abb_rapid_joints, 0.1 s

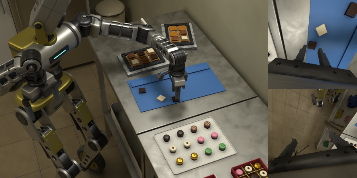R joints 149 60 -110 105 127 -113 48, 329 -289 315, 0 0 -100, 0 100 0, 110. L joints 72 37 -60 74 71 -104 78, 539 261 50, -1 0 -100, -73 68 1, 39. Torso joints 398. Base. Camera 1203 -876 1329, -45 57 -69, 81 59 -4
T_ROB_R: MoveAbsJ [148.7,59.9,-109.7,104.9,126.6,-113.2,47.6], vmax, fine, tool0;
T_ROB_R: g_MoveTo 110.0;
T_ROB_L: MoveAbsJ [72.3,37.2,-59.8,73.9,70.9,-104.3,77.8], vmax, fine, tool0;
T_ROB_L: g_MoveTo 39.4;
Set_torso [397.5];
Set_base [0.0,0.0,0.0];

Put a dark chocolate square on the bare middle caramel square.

T_ROB_L: MoveAbsJ [71.7,37.0,-60.0,73.8,70.5,-103.4,77.7], vmax, fine, tool0;
